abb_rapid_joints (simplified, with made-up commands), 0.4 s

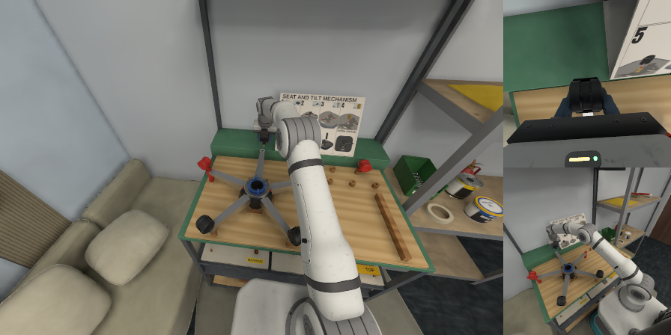R joints -17 55 55 -5 56 20, 800 203 162, 26 0 -97, -2 -100 -1, 45. Torso joints 497. Base. Camera 6 162 737, 71 10 -70, 14 -99 0
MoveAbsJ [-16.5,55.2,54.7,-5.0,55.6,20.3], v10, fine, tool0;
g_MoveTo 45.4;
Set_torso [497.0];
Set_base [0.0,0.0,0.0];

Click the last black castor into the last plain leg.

MoveAbsJ [-16.9,56.5,54.7,-4.5,54.1,19.3], v50, fine, tool0;
g_MoveTo 35.9;
